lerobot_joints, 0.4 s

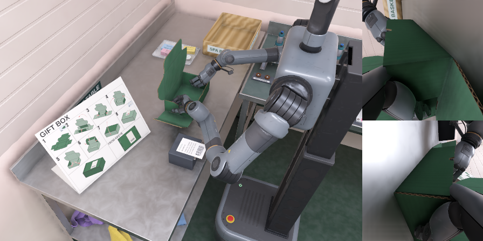R joints -11 46 -15 112 67 -35 -95, 518 -265 29, 72 -6 -69, 7 100 -2, 6, tips 15 33 123, 24 54 124, 6 57 123, -14 59 120. L joints 22 28 -65 92 -16 -26 -9, 545 -47 31, 79 3 -61, -4 100 1, 7, tips 15 -34 124, 25 -58 124, 6 -58 125, -13 -57 122. Torso joints 739. Base. Camera 126 924 1099, 25 -63 -74, -93 -37 0
{"right_j1.pos": -10.6, "right_j2.pos": 45.5, "right_j3.pos": -15.5, "right_j4.pos": 112.1, "right_j5.pos": 67.2, "right_j6.pos": -34.7, "right_j7.pos": -95.0, "right_grip.pos": 6, "right_thumb_x.pos": 14.8, "right_thumb_y.pos": 33.1, "right_thumb_z.pos": 123.5, "right_index_x.pos": 24.2, "right_index_y.pos": 54.3, "right_index_z.pos": 123.8, "right_middle_x.pos": 5.6, "right_middle_y.pos": 56.9, "right_middle_z.pos": 123.2, "right_ring_x.pos": -13.7, "right_ring_y.pos": 58.9, "right_ring_z.pos": 120.0, "left_j1.pos": 22.2, "left_j2.pos": 28.0, "left_j3.pos": -65.4, "left_j4.pos": 92.4, "left_j5.pos": -16.3, "left_j6.pos": -26.1, "left_j7.pos": -8.8, "left_grip.pos": 7, "left_thumb_x.pos": 15.2, "left_thumb_y.pos": -34.3, "left_thumb_z.pos": 123.6, "left_index_x.pos": 24.5, "left_index_y.pos": -58.3, "left_index_z.pos": 124.4, "left_middle_x.pos": 5.6, "left_middle_y.pos": -57.6, "left_middle_z.pos": 125.0, "left_ring_x.pos": -13.4, "left_ring_y.pos": -56.8, "left_ring_z.pos": 121.6, "t1.pos": 739.4, "forward.pos": 0.0, "left.pos": 0.0, "turn_left.pos": 0.0}

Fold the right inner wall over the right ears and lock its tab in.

{"right_j1.pos": -10.9, "right_j2.pos": 46.2, "right_j3.pos": -15.6, "right_j4.pos": 111.1, "right_j5.pos": 72.5, "right_j6.pos": -33.4, "right_j7.pos": -101.0, "right_grip.pos": 0, "right_thumb_x.pos": 17.0, "right_thumb_y.pos": 50.1, "right_thumb_z.pos": 118.0, "right_index_x.pos": 24.2, "right_index_y.pos": 51.3, "right_index_z.pos": 122.8, "right_middle_x.pos": 5.6, "right_middle_y.pos": 57.3, "right_middle_z.pos": 122.7, "right_ring_x.pos": -13.8, "right_ring_y.pos": 59.1, "right_ring_z.pos": 120.4, "left_j1.pos": 20.9, "left_j2.pos": 26.9, "left_j3.pos": -64.1, "left_j4.pos": 90.2, "left_j5.pos": -19.2, "left_j6.pos": -24.2, "left_j7.pos": -8.7, "left_grip.pos": 22, "left_thumb_x.pos": 18.0, "left_thumb_y.pos": -25.3, "left_thumb_z.pos": 122.6, "left_index_x.pos": 25.4, "left_index_y.pos": -63.0, "left_index_z.pos": 124.5, "left_middle_x.pos": 5.6, "left_middle_y.pos": -63.0, "left_middle_z.pos": 125.1, "left_ring_x.pos": -14.4, "left_ring_y.pos": -63.8, "left_ring_z.pos": 120.6, "t1.pos": 738.5, "forward.pos": 0.0, "left.pos": 0.0, "turn_left.pos": 0.0}
